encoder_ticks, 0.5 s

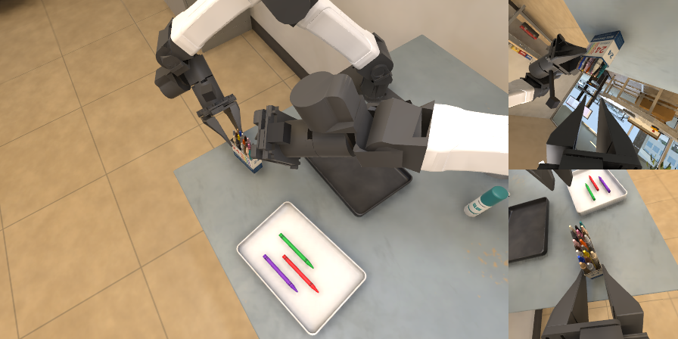R joints -31 47 75 84 50 53, 430 -363 55, 5 73 -69, 100 -7 0, 29. L joints 56 49 53 15 91 26, 420 -265 137, 51 -73 -46, 62 68 -38, 24. Camera 555 2 604, -18 -44 -88, -82 56 -11
1695,2579,2906,3001,2613,2654,29,2687,2605,2656,2220,3084,2345,24

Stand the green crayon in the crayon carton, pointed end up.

1695,2579,2906,3001,2613,2654,28,2597,2563,2691,2428,3029,2733,23
